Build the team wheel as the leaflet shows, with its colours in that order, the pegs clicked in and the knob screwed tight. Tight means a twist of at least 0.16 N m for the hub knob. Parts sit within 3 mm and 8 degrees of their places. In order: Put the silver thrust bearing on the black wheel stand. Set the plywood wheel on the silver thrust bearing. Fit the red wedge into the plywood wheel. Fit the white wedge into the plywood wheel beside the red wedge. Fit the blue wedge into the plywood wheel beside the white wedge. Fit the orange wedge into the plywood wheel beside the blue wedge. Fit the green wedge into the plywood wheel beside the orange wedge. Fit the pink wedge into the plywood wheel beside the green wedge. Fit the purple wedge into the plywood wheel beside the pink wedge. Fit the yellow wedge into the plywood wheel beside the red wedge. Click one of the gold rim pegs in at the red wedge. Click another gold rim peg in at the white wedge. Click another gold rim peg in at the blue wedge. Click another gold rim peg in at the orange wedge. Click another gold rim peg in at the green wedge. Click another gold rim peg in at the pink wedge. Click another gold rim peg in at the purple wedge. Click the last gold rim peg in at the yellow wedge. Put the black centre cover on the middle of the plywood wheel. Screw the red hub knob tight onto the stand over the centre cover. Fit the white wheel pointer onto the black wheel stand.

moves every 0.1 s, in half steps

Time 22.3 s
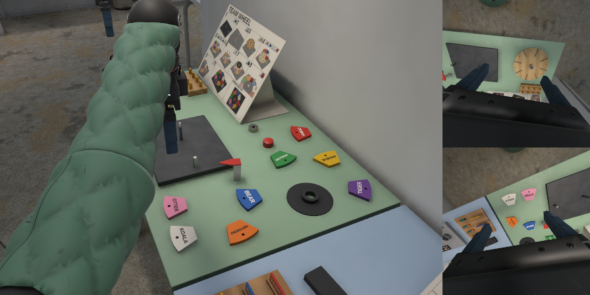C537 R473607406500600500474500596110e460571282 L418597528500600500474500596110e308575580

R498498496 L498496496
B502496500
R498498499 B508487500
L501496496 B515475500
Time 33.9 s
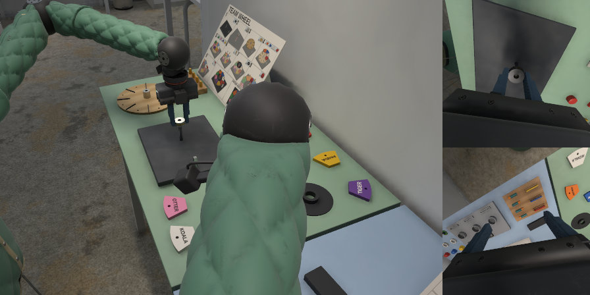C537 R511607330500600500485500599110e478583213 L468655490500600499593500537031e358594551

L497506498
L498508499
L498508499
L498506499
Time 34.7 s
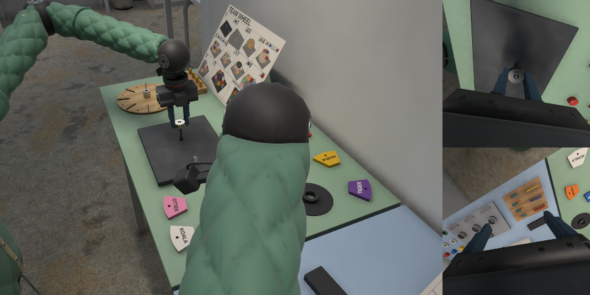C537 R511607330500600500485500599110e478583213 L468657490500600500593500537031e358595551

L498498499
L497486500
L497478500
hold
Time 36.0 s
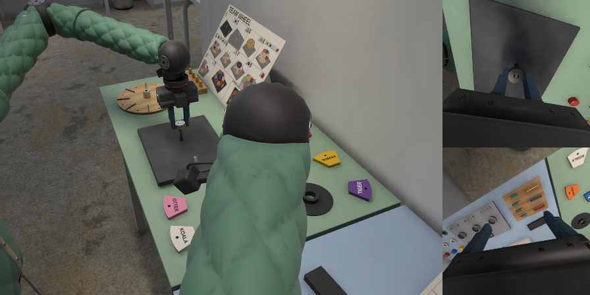C537 R511607330500600500485500599110e478583213 L468658490500600499593500537031e358596551

L497506500
L497518500
L497532500
L497542500
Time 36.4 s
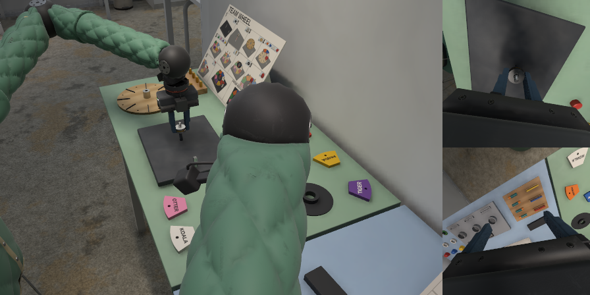C537 R511607330500600500485500599110e478583213 L468663489500600499593500537031e358597552

L497546500
L497536500
L497522500
L497510500
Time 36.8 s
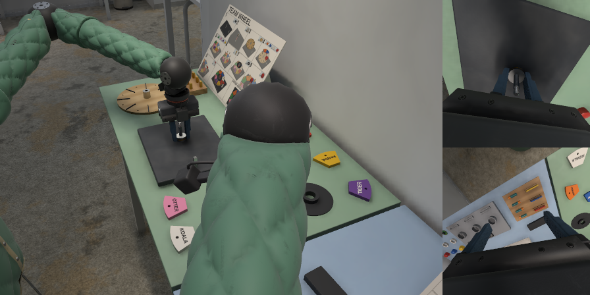C537 R511607330500600500485500599110e478583213 L468669489500600500593500537030e359599552

hold
hold
hold
L497502500
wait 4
L498502499
hold
L498504499e513508500
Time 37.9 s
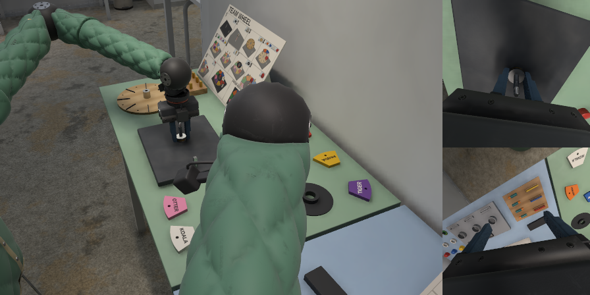C537 R511607330500600500485500599110e478583213 L468670489500600500593500537030e360599552

Le512516501
hold
hold
hold
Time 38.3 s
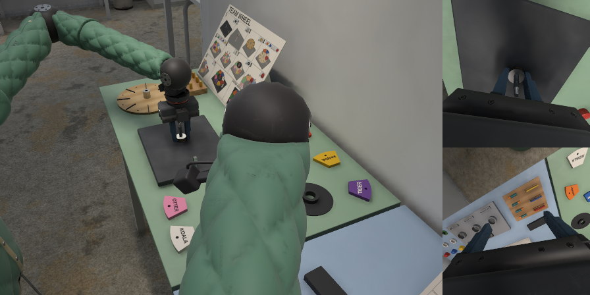C537 R511607330500600500485500599110e478583213 L468670489500600500593500537031e360601552

L498500499500502500520
L500496497
hold
L497494498
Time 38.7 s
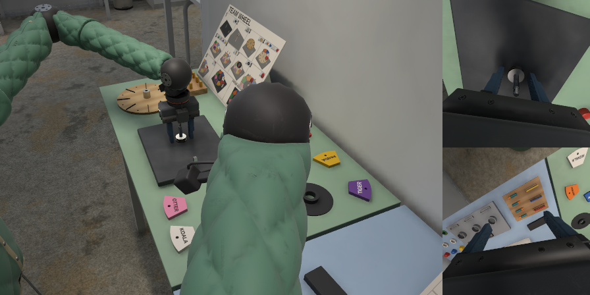C537 R512607331500600500485500599110e478583213 L469670489500600500593500536051e360601552

L497492498
hold
hold
hold
hold
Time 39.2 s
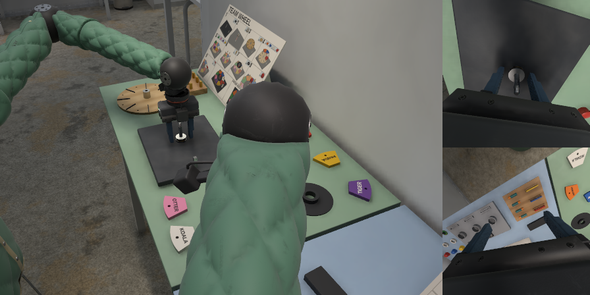C537 R511607330500600500485500599110e478583213 L469669489500600500593500536051e360601552

L498494499
L498486499
L495472504
L483454525
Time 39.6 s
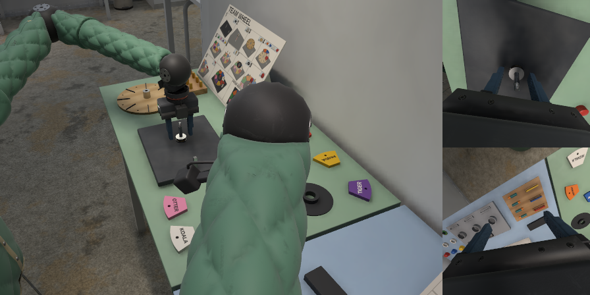C537 R511607330500600500485500599110e478583213 L468666490500600500593500536051e359601552

L470442553
L452450586
L442468609
L435484622500502500500
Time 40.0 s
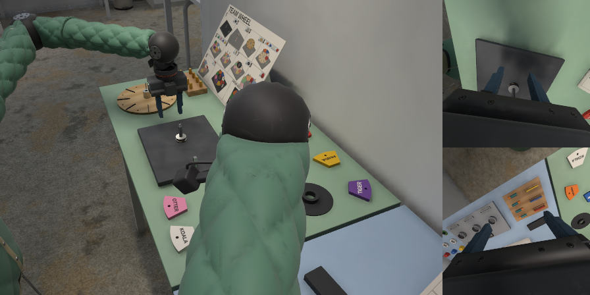C537 R511607330500600500485500599110e478583213 L458657509500600499593500536051e342608553

L435490622
L434494623502502501500
L434496623502502501500
L434498620502502501500
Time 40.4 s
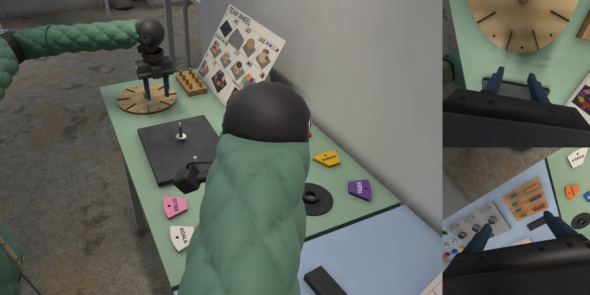C537 R511607330500600500485500599110e478583213 L445657535500600499594500534051e323620551

L435498619502502501500e442546484
L441502611e455544486
L448508598503502500500
L460512575
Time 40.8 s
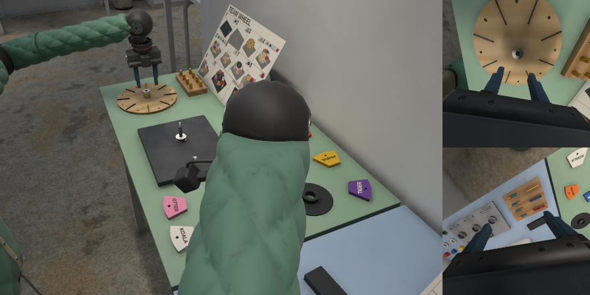C537 R511607331500600500485500599110e478583213 L433658557500600499594500533051e311630548

L470516553
L486510525
L496506509
hold
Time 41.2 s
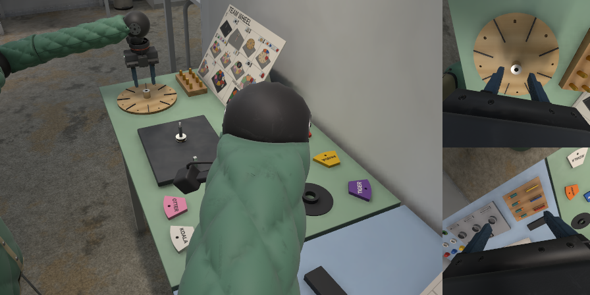C537 R511607330500600500485500599110e478583213 L430661562500600500594500533051e307632546

hold
hold
L497504498500500500496
L498514499
L500528497
